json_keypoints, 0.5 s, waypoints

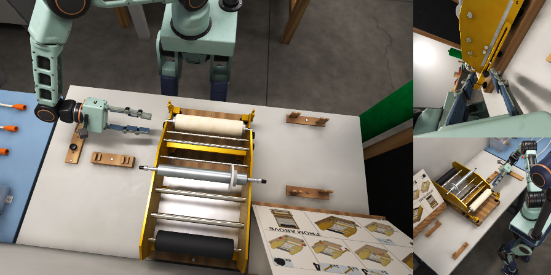R 412 -116 116, -4 96 -27, 62 -19 -76, 45. Base. Camera 703 114 871, -33 -2 -94, -10 99 1
{"arm": {"points": [416.4, -232.0, 147.9, 392.0, -110.3, 140.7, 432.3, -122.7, 90.8]}, "base": [0.0, 0.0, 0.000]}

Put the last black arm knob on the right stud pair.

{"arm": {"points": [425.8, -250.4, 218.8, 388.8, -150.5, 154.6, 450.4, -161.2, 135.7]}}
